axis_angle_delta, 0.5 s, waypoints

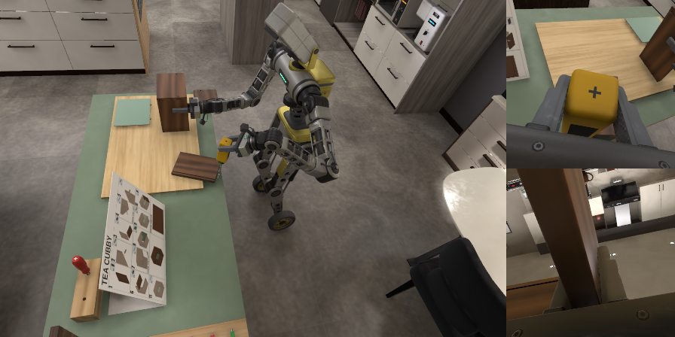R 617 -107 1025, 99 -12 0, 12 99 -1, 16. L 484 320 1176, 72 -51 -47, -57 -82 0, 42. Base. Camera 714 1091 2019, -28 -58 -77, -94 31 11

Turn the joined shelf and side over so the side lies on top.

right position: 0.0 0.0 0.0; rotation: -0.99 0.11 -0.05 0.5; gripper: 0.1
left position: 4.6 -17.6 8.3; rotation: 0.35 0.32 -0.88 6.2; gripper: 3.2
base: 0.0 0.0 0.0
